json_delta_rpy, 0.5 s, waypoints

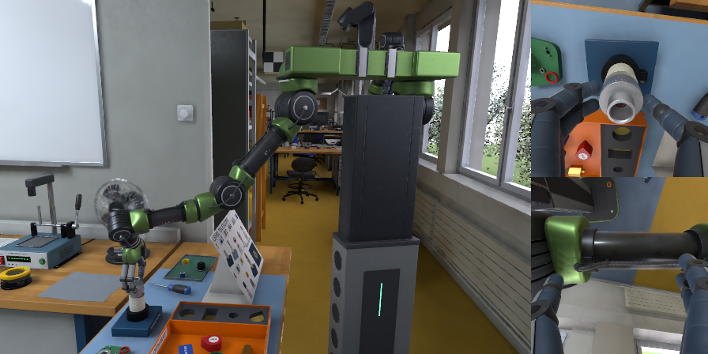R 235 -243 1626, 0 0 -100, 100 0 0, 126, tips 0 -75 145, 12 74 147, -12 74 147. L 18 776 990, -1 0 -100, 96 -28 -1, 47, tips 0 34 145, 12 -30 146, -12 -30 146. Base. Camera -1137 555 1558, 97 -18 -18, -18 -98 1

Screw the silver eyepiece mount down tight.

{"right": {"position": {"x": 0.3, "y": -1.2, "z": -0.2}, "thumb": {"thumb_x": 0.0, "thumb_y": 0.7, "thumb_z": 0.3}}, "left": {"position": {"x": 0.5, "y": -0.9, "z": 1.1}, "rotation": {"roll": 0.0, "pitch": -0.3, "yaw": 69.8}, "grip": 0.38, "thumb": {"thumb_x": 0.0, "thumb_y": -0.4, "thumb_z": -0.1}, "index": {"index_x": 0.0, "index_y": -0.6, "index_z": 0.0}, "middle": {"middle_x": 0.0, "middle_y": -0.5, "middle_z": 0.0}}, "base": {"forward": 0.0, "left": 0.1, "turn_left": 0.0}}
